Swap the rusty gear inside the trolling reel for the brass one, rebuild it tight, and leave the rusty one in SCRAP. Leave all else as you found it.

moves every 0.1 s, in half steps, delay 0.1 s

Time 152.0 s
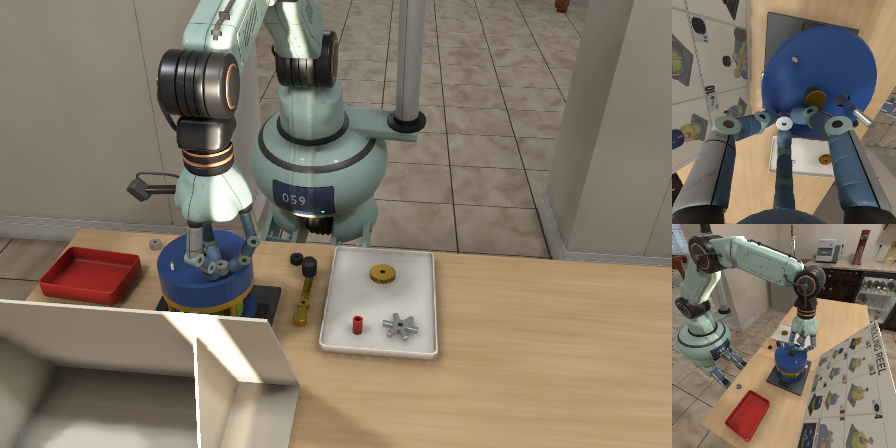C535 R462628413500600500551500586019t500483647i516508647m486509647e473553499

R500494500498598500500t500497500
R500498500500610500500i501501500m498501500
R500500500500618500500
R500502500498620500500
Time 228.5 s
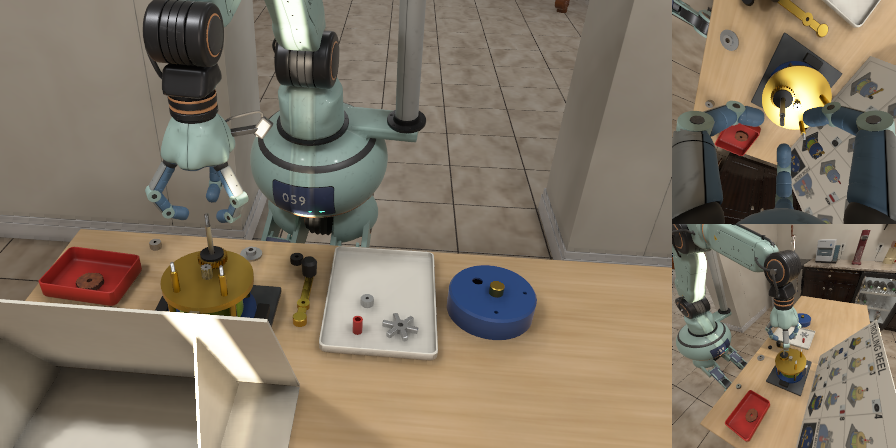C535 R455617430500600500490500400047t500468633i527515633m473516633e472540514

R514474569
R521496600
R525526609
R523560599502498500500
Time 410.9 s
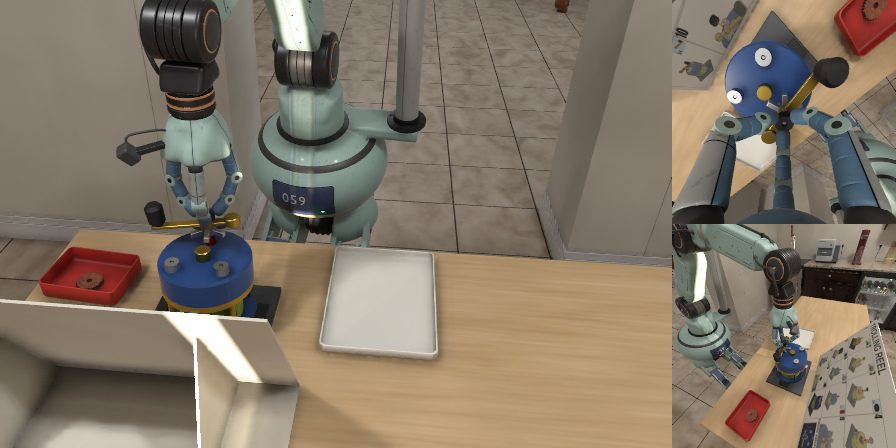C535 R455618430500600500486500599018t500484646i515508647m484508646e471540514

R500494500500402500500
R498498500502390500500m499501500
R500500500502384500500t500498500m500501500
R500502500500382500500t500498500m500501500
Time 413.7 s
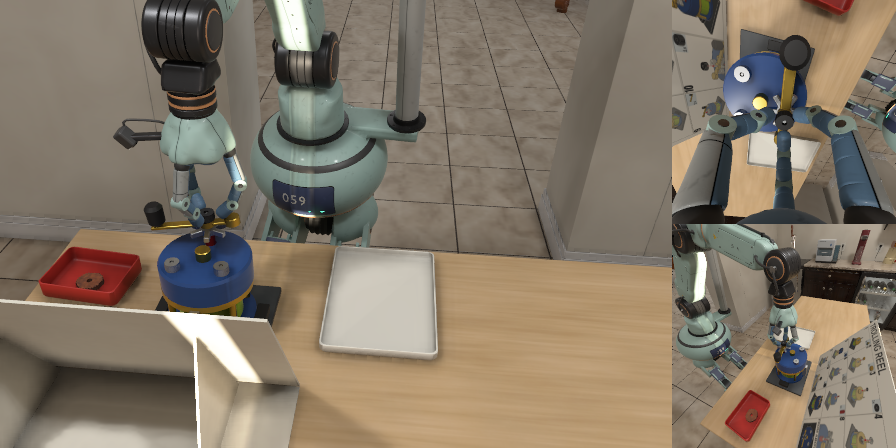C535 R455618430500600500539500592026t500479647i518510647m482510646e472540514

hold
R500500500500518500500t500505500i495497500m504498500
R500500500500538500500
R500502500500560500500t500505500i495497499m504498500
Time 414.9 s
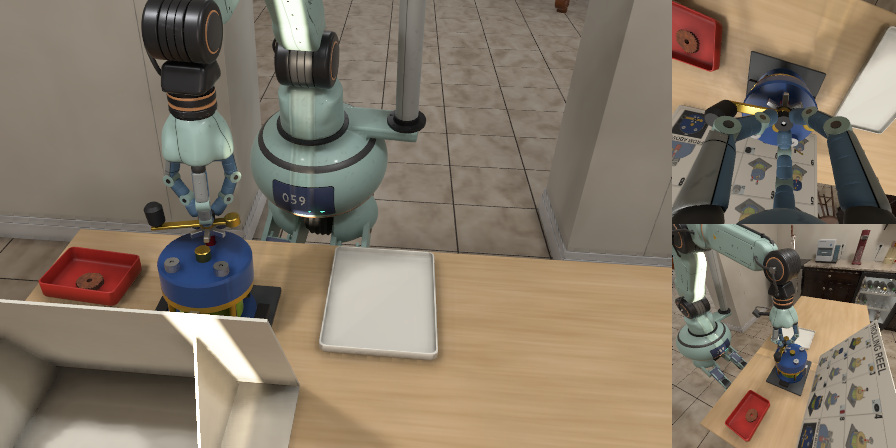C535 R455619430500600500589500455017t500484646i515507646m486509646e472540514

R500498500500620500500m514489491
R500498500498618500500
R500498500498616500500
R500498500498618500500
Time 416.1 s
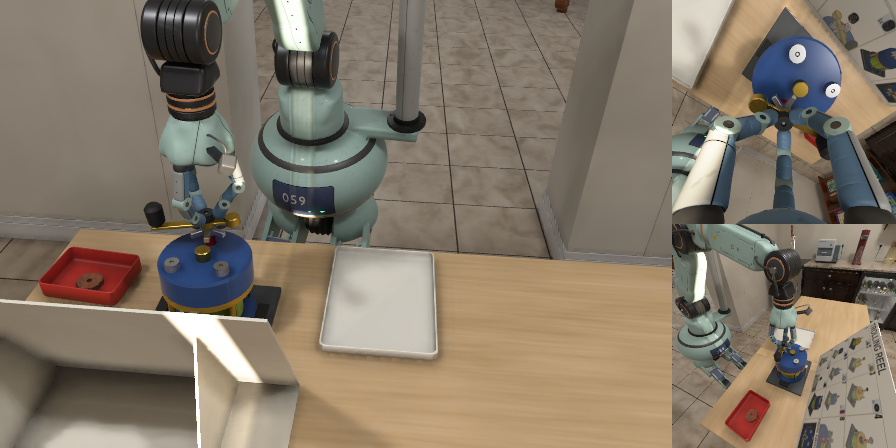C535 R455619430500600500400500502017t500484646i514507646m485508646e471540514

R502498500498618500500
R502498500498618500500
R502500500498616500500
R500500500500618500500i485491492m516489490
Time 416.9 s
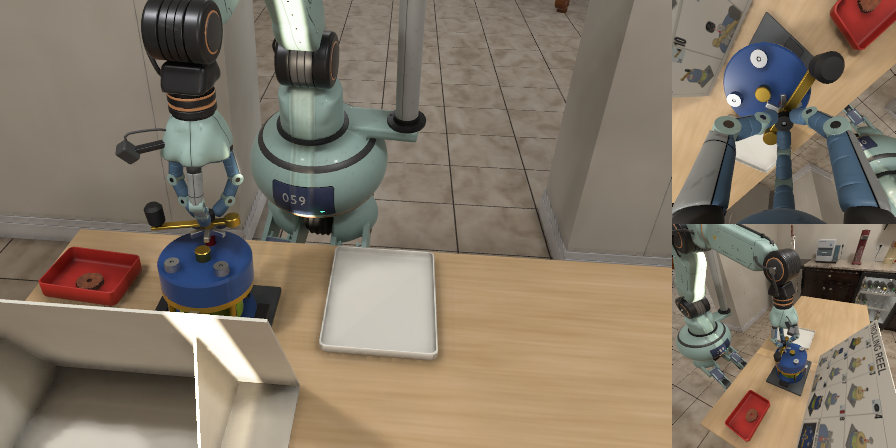C535 R455619430500600500499500600017t500484646i515507647m486508646e472539514

Rt500509496i488495494m510492493
hold
Rm511492494
hold
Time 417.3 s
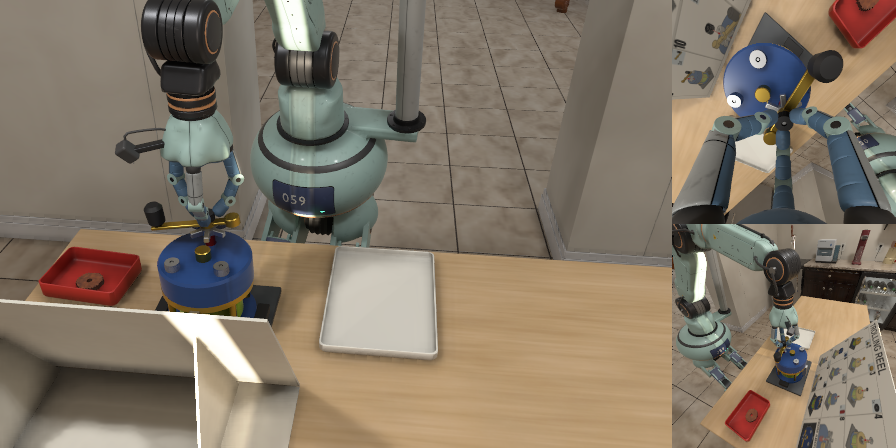C535 R455619430500600500499500600017t500484646i515508647m485507646e472540514

R500498500500490500500t500505498i494497497m506496497
R500496500500474500500t500499500i500499500m501500500
R500494500500452500500t500498500i502501500m498501500
R500492500500430500500t500496500i503501500m497502500
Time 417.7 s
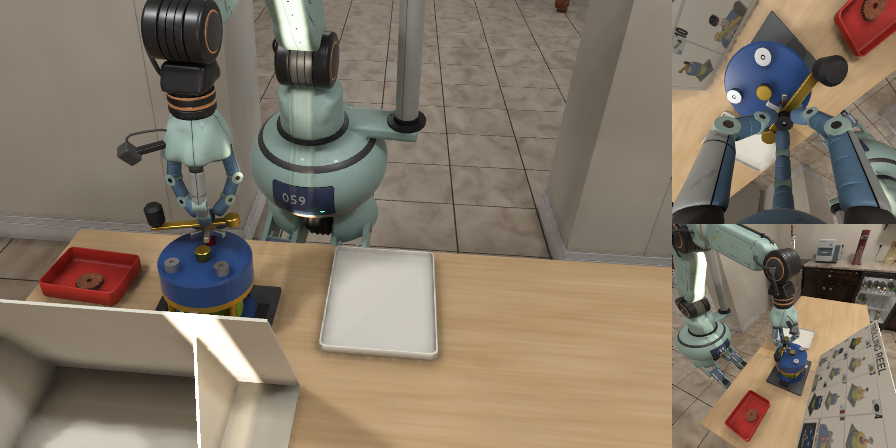C535 R455618430500600500485500599020t500482647i515509647m483507647e472539514

R500494500502410500500m498502499
R500498500502394500500t500499500m500501500
R500500500502384500500t500499500i502501500m500501500
R500500500502382500500m500501500
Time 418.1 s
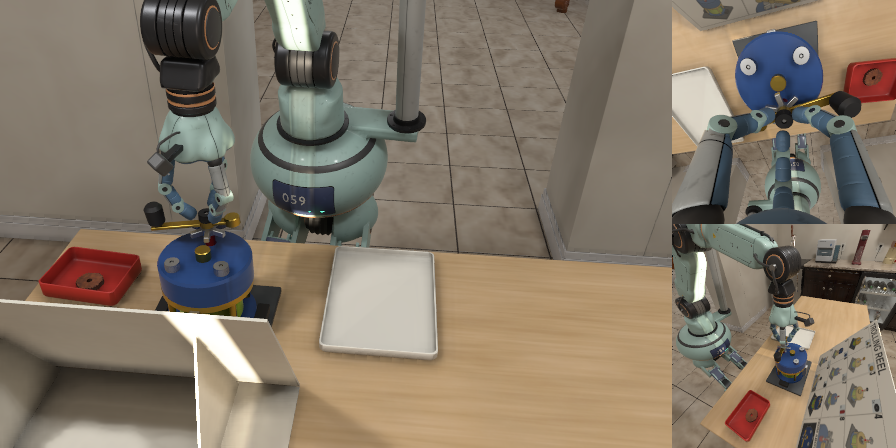C535 R455617430500600500424500565025t500480646i518509647m482509646e472539514

R500500500502380500500
R500500500500380500500i500501499
R500500500500382500500
R500500500502382500500
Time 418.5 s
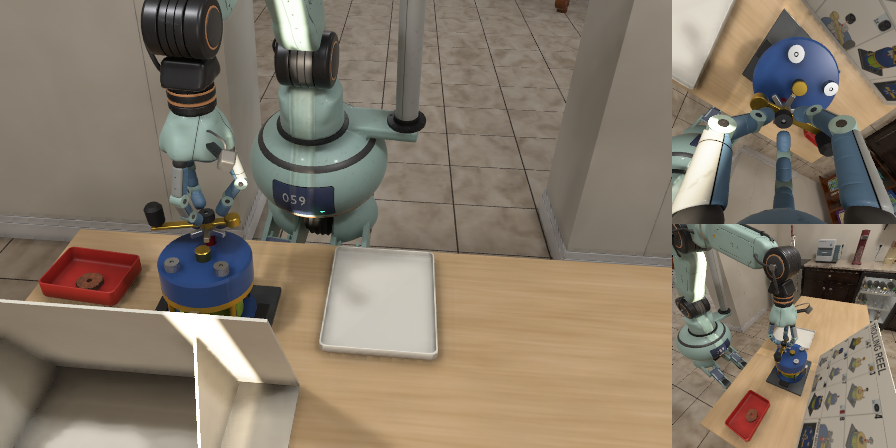C535 R455617430500600500402500481026t500479647i519510647m482510646e472539514

R500500500502382500500
R500500500502380500500
R500500500502380500500
R500500500502382500500
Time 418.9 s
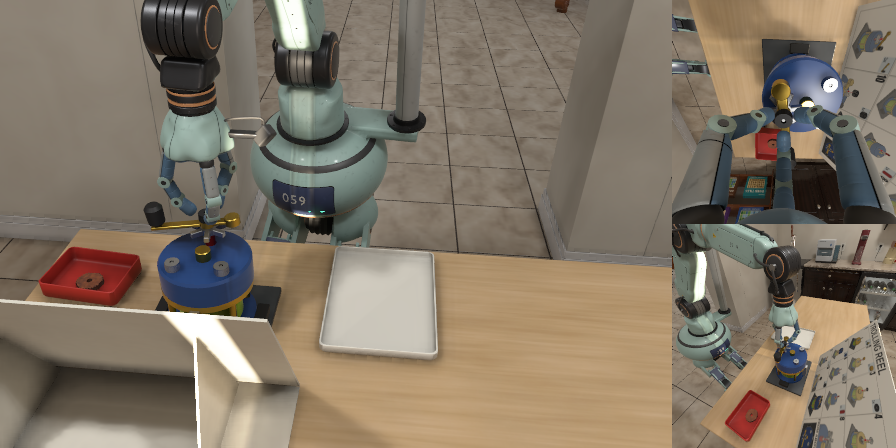C535 R455617430500600500454500411026t500479647i519511646m482510646e472539514

R500500500502382500500
R500500500502382500500
R500500500502382500500
R500500500500382500500
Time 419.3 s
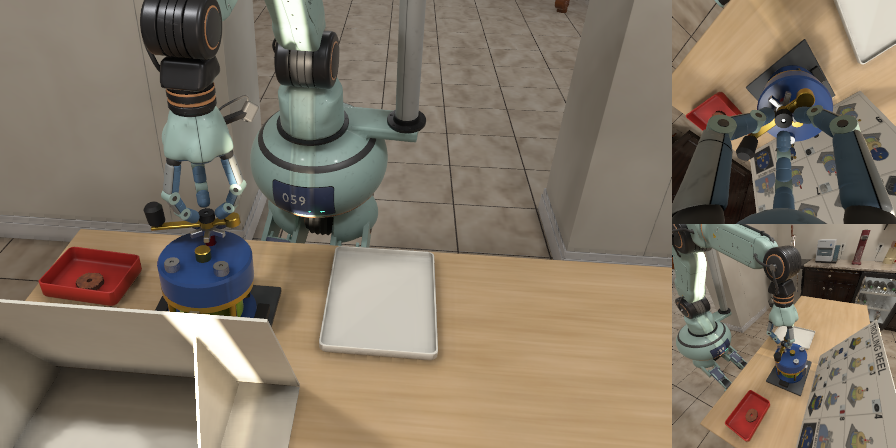C535 R455617430500600500541500409026t500479647i519511646m482510646e472540514

R500500500500382500500
R500500500502382500500
R500500500502382500500
R500500500502382500500
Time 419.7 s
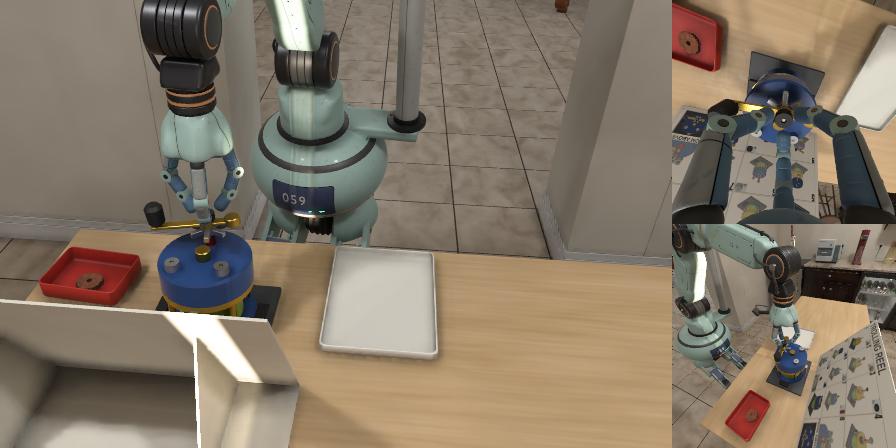C535 R455617430500600500597500474026t500479647i519511646m482510646e472539514

R500500500500380500500
R500502500500382500500
R500504500500382500500
R500506500502384500500
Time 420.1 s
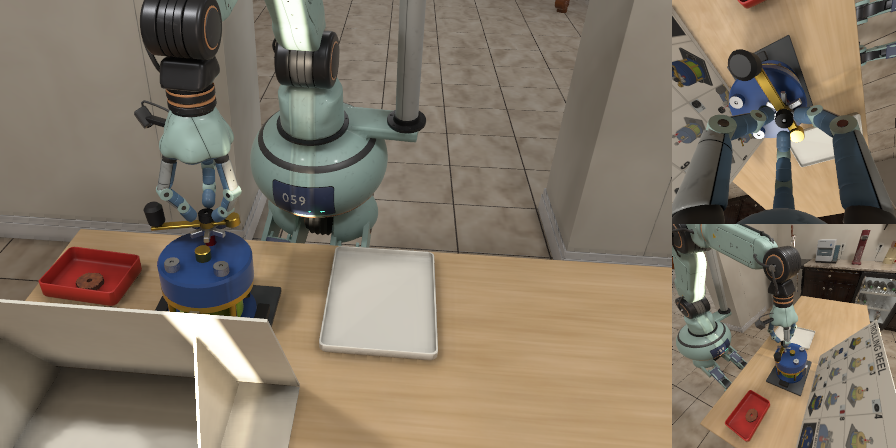C535 R455618430500600500580500560026t500479647i519511646m482510646e471539514

R500506500502410500500
R500504500500456500500
hold
Rm499501501
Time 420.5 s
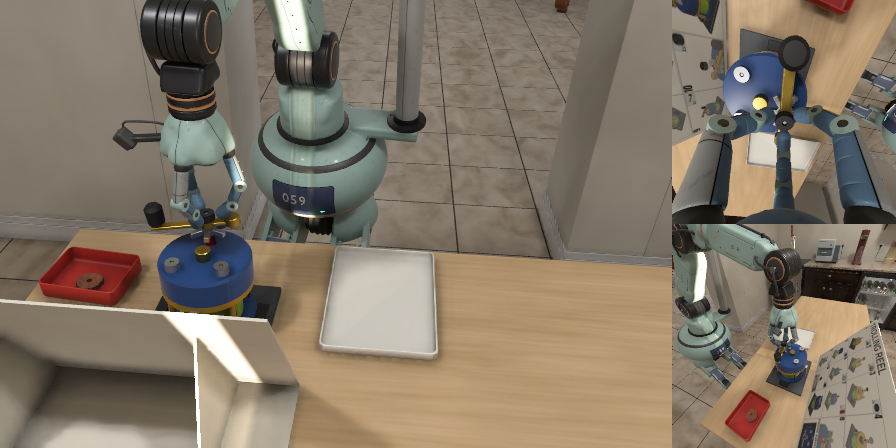C535 R455618430500600500539500592026t500479647i519511646m482510646e471540514

R500500500500500500500
hold
hold
R500500500500518500500t500505500i496498500m504498500
R500500500500538500500
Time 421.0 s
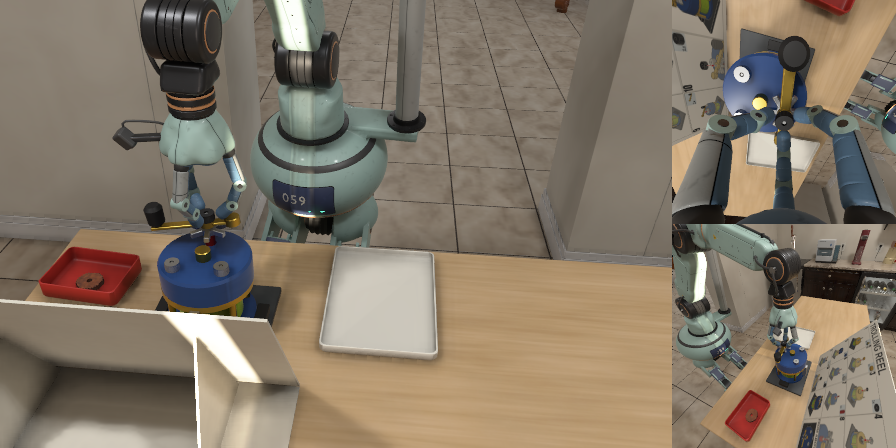C535 R455618430500600500540500592026t500479647i519511646m482510646e471540514

R500502500500560500500t500505500m504498500
R500500500498580500500t500500499i496498500m501500500
R500500500498600500500t500503498i496498498m504497498
R500500500500614500500t500508496i490494494m510494494
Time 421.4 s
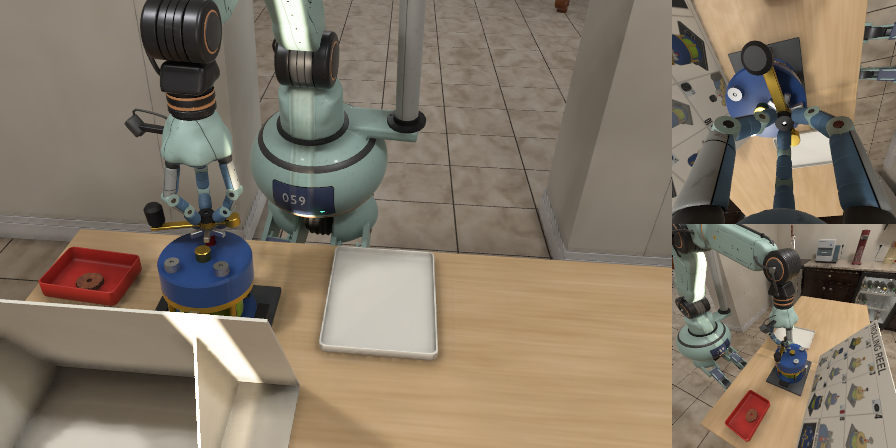C535 R455618430500600500580500560020t500482647i516509647m485509647e471540514

R500500500500618500500t500514494i485491491m516490491
R500500500498618500500i485492492m515489491
R500500500498620500500i485493492
R500500500500618500500
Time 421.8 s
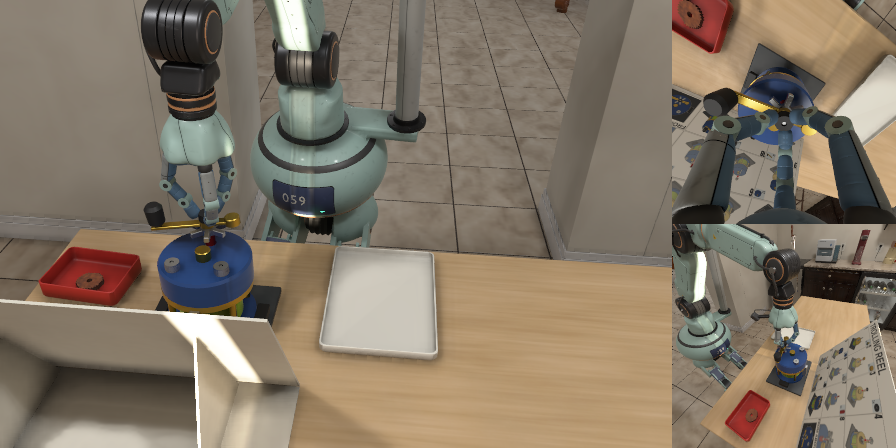C535 R455619430500600500597500476017t500484646i515507646m487510646e471539514

R500500500500618500500m513488491
R500500500498618500500
R500500500498620500500
R500500500500618500500
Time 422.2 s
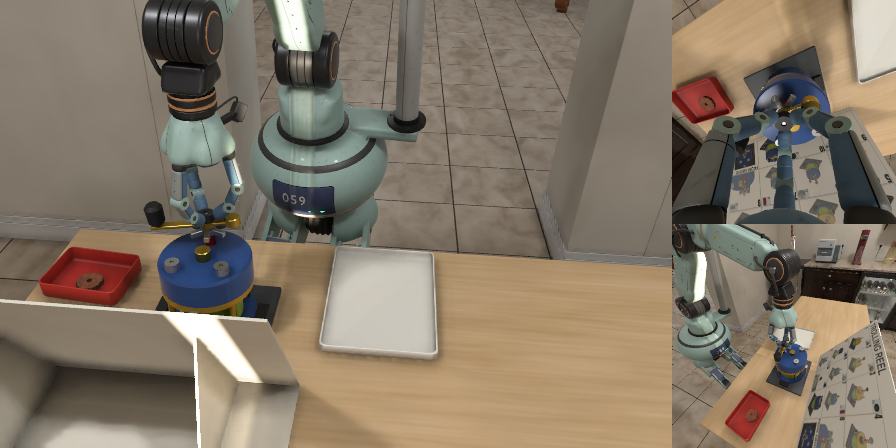C535 R455619430500600500542500409017t500484646i514508646m486509646e472539514

R500500500500618500500
R500500500498618500500
R500500500498618500500
R500500500498618500500i485494492m513487491
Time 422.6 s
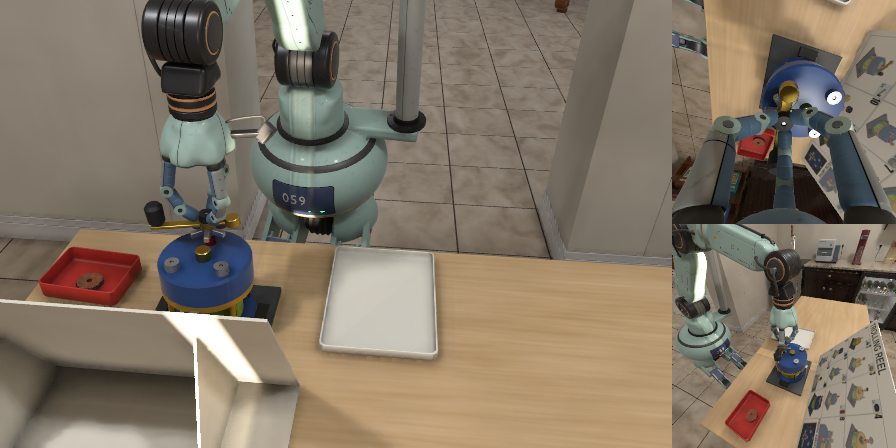C535 R455619430500600500455500411017t500484646i514508646m486509646e472540514

R500500500498618500500
R500500500498618500500
R500500500498618500500
R500500500498618500500
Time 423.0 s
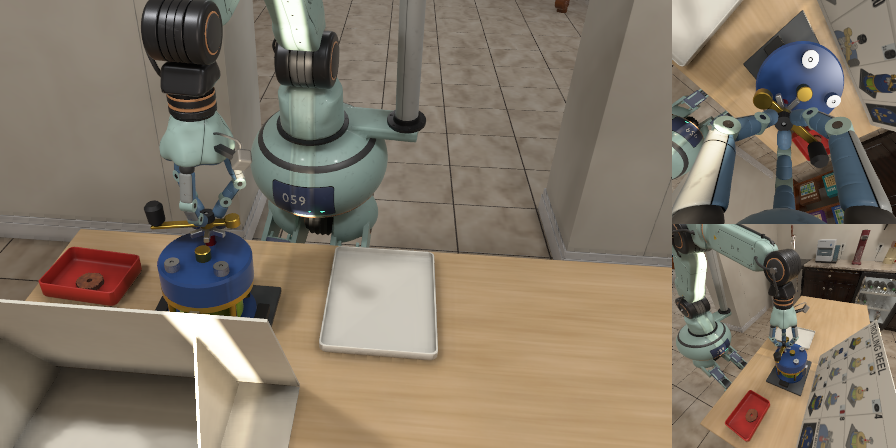C535 R455619430500600500402500480017t500484646i514508646m486509646e471540514

R500500500498618500500
R500500500498620500500
R500500500498618500500
R502500500500618500500
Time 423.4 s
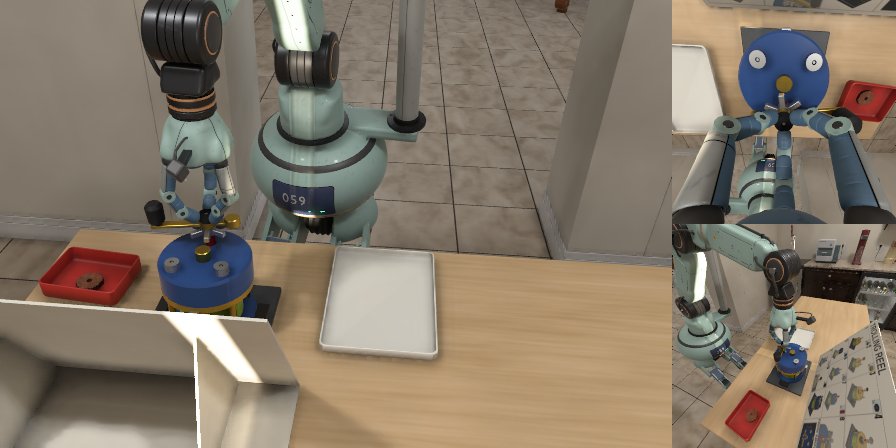C535 R455619430500600500416500555017t500484646i514509646m486509646e471540514

R502500500500618500500
R502500500498610500500
R502500500498568500500
R502500500500526500500
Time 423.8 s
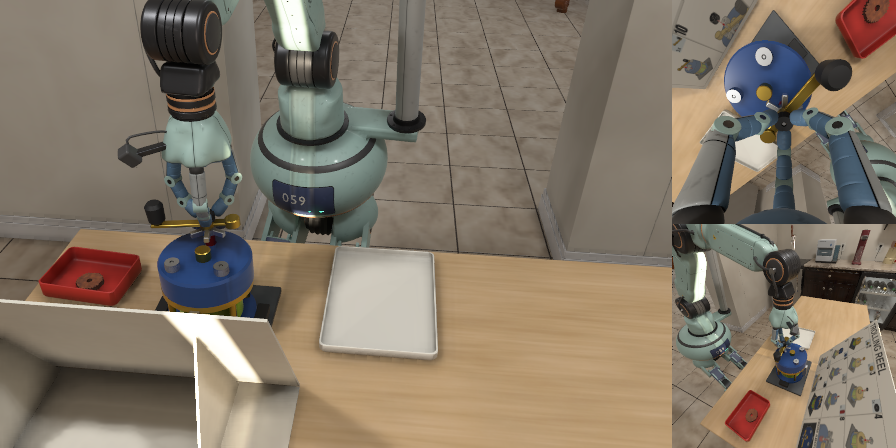C535 R455619430500600500494500600017t500484646i514509646m486509646e471540514

hold
hold
R502496500500480500500t500509496i489494495m511490494
R502494500500460500500t500503498i496498498m504496498
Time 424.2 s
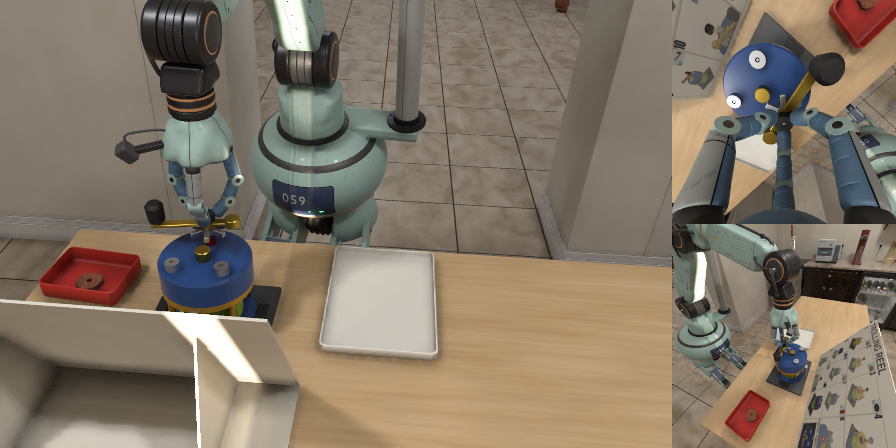C535 R455619430500600500500500600017t500484646i514509646m486509646e471540514

R502492500500438500500t500499500i501500500m499501500
R502492500500418500500t500497500i503501500m498502500
R500494500502400500500
R500498500502388500500
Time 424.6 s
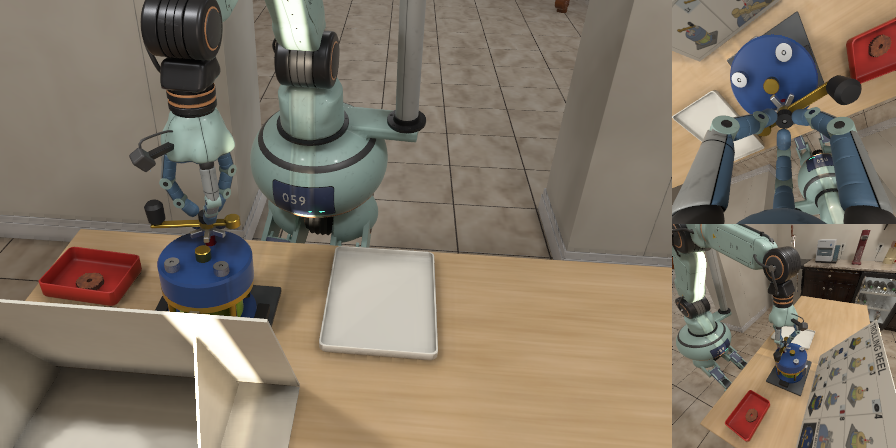C535 R455617430500600500448500585021t500482646i516510646m484509646e472539514

R500500500500384500500t500499500i501500500m499501500
R500500500500382500500t500499500i501500500
R500500500502384500500t500499500i502500500m499500500
R500502500502382500500t500499500m499500500
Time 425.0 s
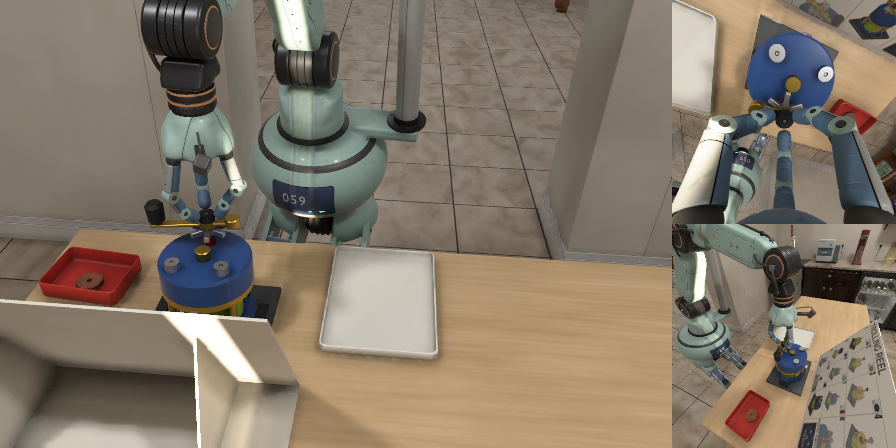C535 R455617430500600500401500514024t500480646i517510646m483510646e472539514

R500500500500382500500
R500500500500382500500
R500500500502382500500
R498500500502382500500
